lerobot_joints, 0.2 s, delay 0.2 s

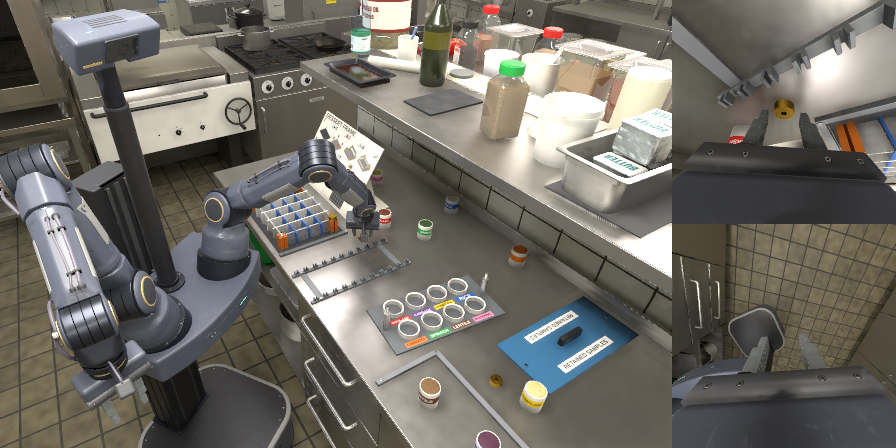R joints 57 -14 21 116 -12 65 -14, 259 -397 250, 1 0 -100, -30 -95 0, 44. L joints -5 56 -63 101 11 24 -112, 357 542 28, -16 44 -89, -95 -32 1, 44. Torso joints 580. Base. Camera 806 -676 1009, -33 74 -59, 91 41 0
{"right_j1.pos": 57.0, "right_j2.pos": -14.4, "right_j3.pos": 21.4, "right_j4.pos": 116.4, "right_j5.pos": -11.7, "right_j6.pos": 65.3, "right_j7.pos": -14.3, "right_grip.pos": 40, "left_j1.pos": -5.2, "left_j2.pos": 55.6, "left_j3.pos": -63.1, "left_j4.pos": 101.3, "left_j5.pos": 10.9, "left_j6.pos": 23.7, "left_j7.pos": -111.9, "left_grip.pos": 40, "t1.pos": 579.7, "forward.pos": 0.0, "left.pos": 0.0, "turn_left.pos": 0.0}

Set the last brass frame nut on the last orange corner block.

{"right_j1.pos": 57.1, "right_j2.pos": -14.4, "right_j3.pos": 21.4, "right_j4.pos": 116.5, "right_j5.pos": -11.8, "right_j6.pos": 65.1, "right_j7.pos": -14.2, "right_grip.pos": 40, "left_j1.pos": 8.5, "left_j2.pos": 43.2, "left_j3.pos": -50.3, "left_j4.pos": 97.5, "left_j5.pos": 14.2, "left_j6.pos": 31.1, "left_j7.pos": -126.7, "left_grip.pos": 40, "t1.pos": 580.6, "forward.pos": 0.0, "left.pos": 0.0, "turn_left.pos": 0.0}
